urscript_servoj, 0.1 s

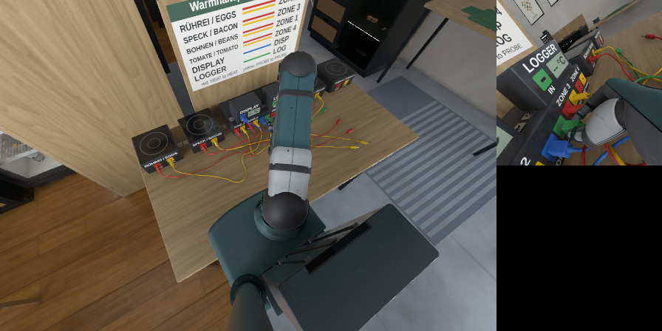R joints 38 61 128 -79 83, 494 -294 840, 94 2 -33, -1 -99 -11, 3, tips 11 34 124, 16 59 127, 6 45 62. Torso joints 646. Base. Head -31 62. Camera -6 139 1579, 40 -24 -88, -51 -86 0
servoj([0.6613, 1.0567, 2.2285, -1.3786, 1.4550])
rq_move(248)
set_thumb([0.011, 0.034, 0.124])
set_index([0.016, 0.059, 0.127])
set_middle([0.006, 0.045, 0.062])
set_torso([0.646])
set_base([0.000, 0.000, 0.0000])
set_head([-0.5382, 1.0822])

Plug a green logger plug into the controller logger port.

servoj([0.6605, 1.0580, 2.2259, -1.3798, 1.4542])
rq_move(255)
set_thumb([0.019, 0.066, 0.110])
set_index([0.023, 0.024, 0.110])
set_base([0.000, 0.000, 0.0007])
set_head([-0.5365, 1.0822])
